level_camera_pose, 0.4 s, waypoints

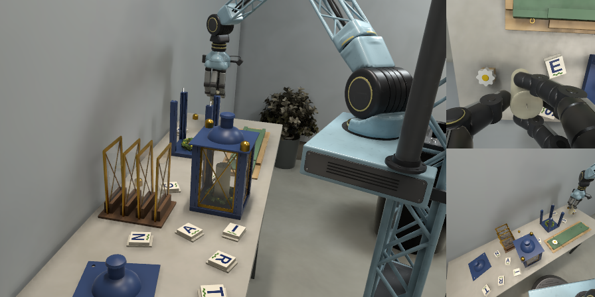R 3 486 1788, 0 100 0, -20 0 -98, 37, tips 0 -24 175, 30 -1 175, 0 36 179, -30 0 175. Camera 651, 3 38 92, 100 -7 0
R501621697500600500480500402037t500500500i500500500m500500500r500500500

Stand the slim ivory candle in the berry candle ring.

R497605692500600500479500402022t500521491i500499500m500472491r500500501
